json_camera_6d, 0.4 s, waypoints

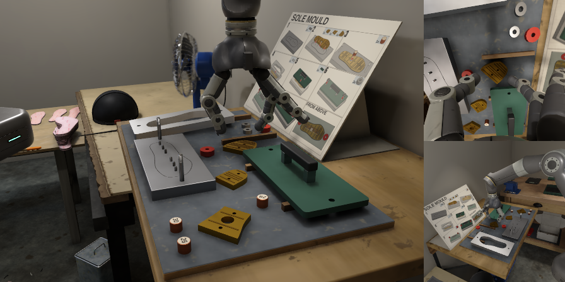R 60 -38 803, 3 93 36, 99 -8 14, 59, tips 0 -43 176, 30 122 160, 0 40 178, -30 123 159. Base. Camera 332, -3 -93 -36
{"arm": {"position": [0.060, -0.038, 0.803], "rotation": [-0.158, -0.352, 0.923, 0.987, -0.081, 0.138], "gripper": 0.059, "thumb": [0.000, -0.043, 0.176], "index": [0.030, 0.122, 0.160], "middle": [0.000, 0.040, 0.178], "ring": [-0.030, 0.123, 0.159]}, "base": [0.000, 0.000, 0.000]}

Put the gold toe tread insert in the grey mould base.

{"arm": {"position": [0.062, -0.009, 0.812], "rotation": [-0.158, -0.353, 0.922, 0.987, -0.083, 0.138], "gripper": 0.059, "thumb": [0.000, -0.042, 0.176], "index": [0.030, 0.126, 0.156], "middle": [0.000, 0.040, 0.178], "ring": [-0.030, 0.125, 0.157]}, "base": [0.000, 0.000, 0.000]}
